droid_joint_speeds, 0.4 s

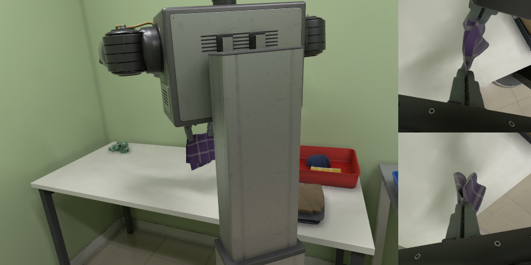R joints 84 16 -101 117 -70 -19 88, 422 -49 272, 10 21 -97, -98 -17 -14, 3. L joints 91 9 -112 122 -65 -23 117, 406 44 271, 17 -17 -97, -98 -17 -14, 3. Torso joints 929. Base. Camera -674 279 636, 92 -24 -30, -27 -96 -8

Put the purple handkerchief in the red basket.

[0.00, 0.00, 0.00, 0.01, 0.00, -0.01, 0.00, 1.00, 0.00, 0.00, 0.00, 0.00, 0.00, 0.00, 0.01, 0.95, 0.000, -0.001, 0.000, -0.340]
